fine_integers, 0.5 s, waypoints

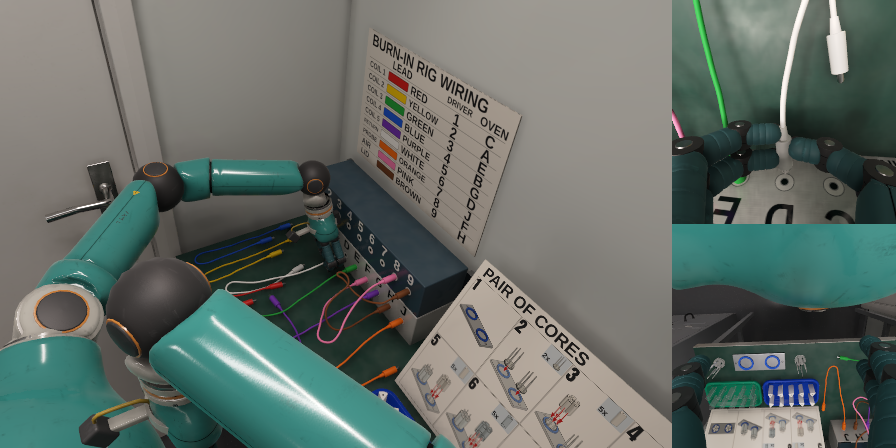R 197 -63 326, 1 0 -100, 0 100 0, 126, tips 0 -75 146, 12 74 147, -12 74 147. L 623 362 35, 14 -15 -98, 12 98 -13, 5, tips 0 12 129, 12 -10 130, -12 -10 130. Base. Camera 169 -317 840, 43 63 -64, 85 -52 6
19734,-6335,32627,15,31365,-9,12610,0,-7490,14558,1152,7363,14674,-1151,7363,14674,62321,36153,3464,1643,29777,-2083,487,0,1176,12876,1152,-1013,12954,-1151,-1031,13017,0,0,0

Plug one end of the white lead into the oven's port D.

19729,-6336,32625,16,31365,-9,12610,0,-7487,14559,1151,7360,14675,-1152,7360,14675,63319,36016,3459,1510,29911,-2074,0,0,154,12245,1152,-213,12534,-1152,-44,12484,0,0,0
